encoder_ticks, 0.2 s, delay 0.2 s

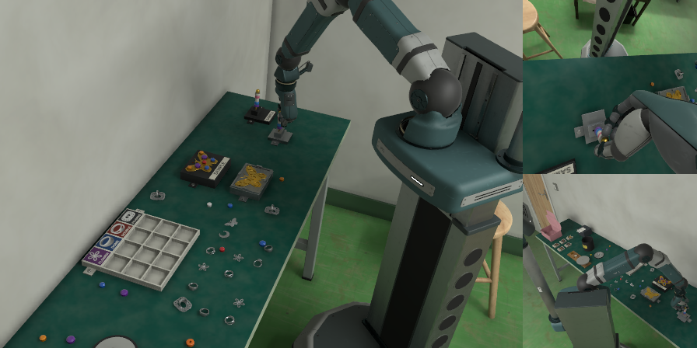R joints 82 59 89 32 -161, 117 -557 88, -11 -60 -80, 14 78 -60, 7, tips 11 17 125, 20 37 110, 5 39 105. Torso joints 777. Base. Camera 965 846 1083, -39 -70 -60, -89 45 6
2976,2720,3056,2414,211,7,11,17,125,20,37,110,5,39,105,777,0,0,2048

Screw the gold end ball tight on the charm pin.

2957,2743,3003,2443,538,0,11,24,124,20,36,110,5,40,105,776,0,0,2048
